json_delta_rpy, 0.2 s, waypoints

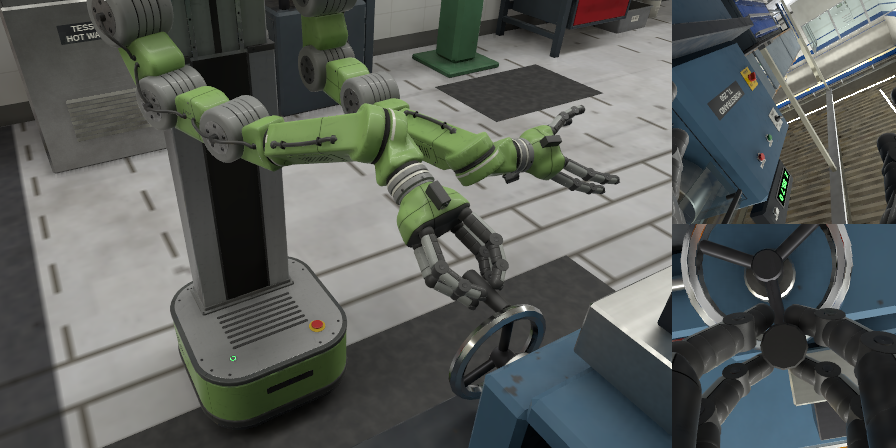R 803 32 968, 89 7 -45, 0 99 15, 5, tips 18 -13 148, 18 8 145, -18 10 147, -18 -15 148. L 584 473 945, 12 99 -12, -83 17 53, 126, tips 18 74 147, 18 -74 147, -18 -74 147, -18 74 147. Camera 1172 -375 1437, -71 39 -58, 48 88 0

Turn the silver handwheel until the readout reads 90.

{"right": {"position": {"x": 0.6, "y": -5.7, "z": -2.3}, "rotation": {"roll": -0.9, "pitch": 0.2, "yaw": -0.4}, "grip": 0.00, "thumb": {"thumb_x": 0.0, "thumb_y": 2.2, "thumb_z": -1.1}, "index": {"index_x": 0.0, "index_y": -4.6, "index_z": -1.9}, "middle": {"middle_x": 0.0, "middle_y": -0.3, "middle_z": -0.1}, "ring": {"ring_x": 0.0, "ring_y": 4.5, "ring_z": -1.2}}, "left": {"position": {"x": 0.0, "y": -0.4, "z": 0.0}}}
